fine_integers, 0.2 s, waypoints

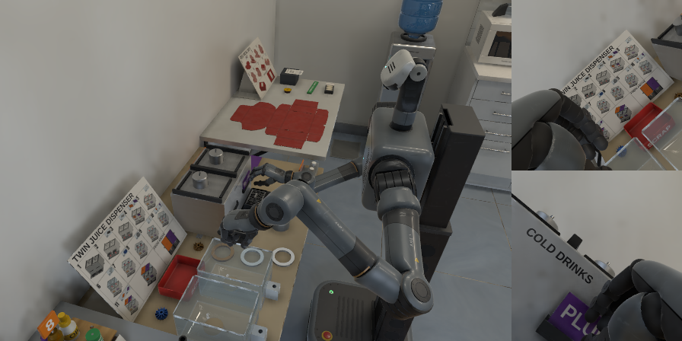R 547 -152 125, 80 -5 -60, 60 -1 80, 12, tips 17 33 124, 25 61 125, 6 61 125, -13 40 66. L 451 429 376, 8 -1 -100, -98 18 -9, 17, tips 17 -30 123, 25 -64 124, 6 -63 125, -13 -40 66. Base. Camera 246 1094 1115, 19 -79 -59, -97 -24 1
54687,-15219,12511,16778,16293,7905,1222,1678,3256,12372,2480,6145,12503,560,6112,12496,-1310,4016,6636,45070,42927,37616,-19756,23681,-1005,1694,1683,-2998,12341,2503,-6365,12442,560,-6319,12469,-1310,-4016,6640,0,0,0

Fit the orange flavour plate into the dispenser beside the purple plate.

53183,-15139,14301,16776,16289,7906,1485,1678,3056,12372,2480,6344,12503,560,6312,12496,-1314,4014,6645,45046,42924,37632,-19753,23678,-1006,1697,1697,-2991,12341,2529,-6422,12447,560,-6251,12471,-1330,-4013,6650,-3,0,0
